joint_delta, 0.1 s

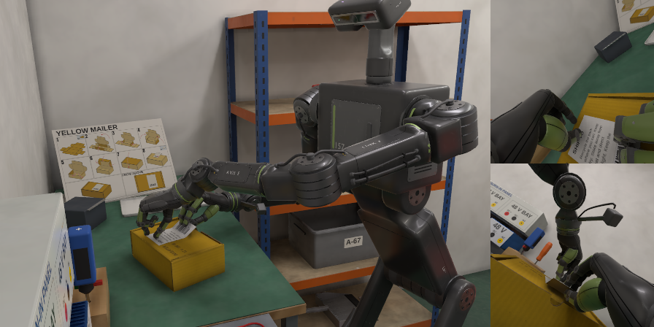R joints -23 18 3 122 -3 -3 20, 453 -252 96, 84 9 -53, 53 6 85, 0, tips 15 39 124, 23 52 125, 6 52 125, -10 42 57, -22 41 53. L joints 75 -11 -92 61 37 -44 54, 552 -245 97, 21 -17 -96, -75 60 -27, 2, tips 15 -34 124, 16 -59 125, 6 -43 75, -10 -41 66, -21 -39 59. Torso joints 456. Base. Camera 877 761 556, -50 -82 -27, -85 52 -3

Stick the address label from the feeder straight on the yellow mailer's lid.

R502501500497501501501500t500504499i499498499m499498499r500499501l501499501 L483494502482485512496499t501500500i500499500m500500500r500500499l501500500 B500500500
